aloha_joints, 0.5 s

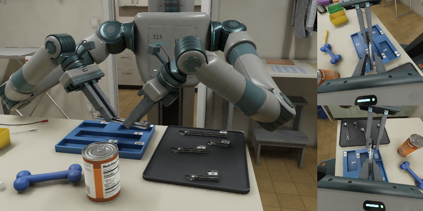R joints 37 55 -20 140 -95 84 3, 472 -193 92, 30 59 -75, 89 -46 -1, 12. L joints 63 9 -50 98 -88 94 -37, 509 -124 92, -31 -58 -75, -89 46 0, 30. Torso joints 587. Camera 1227 -36 387, -94 -2 -33, -2 100 -1
[1.099, 0.163, -0.868, 1.711, -1.538, 1.643, -0.648, 0.23, 0.649, 0.953, -0.348, 2.435, -1.654, 1.466, 0.054, 0.09, 0.587]

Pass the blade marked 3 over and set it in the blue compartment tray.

[1.165, 0.191, -0.822, 1.694, -1.463, 1.692, -0.640, 0.54, 0.501, 1.049, -0.261, 2.392, -1.545, 1.390, -0.193, 0.00, 0.587]
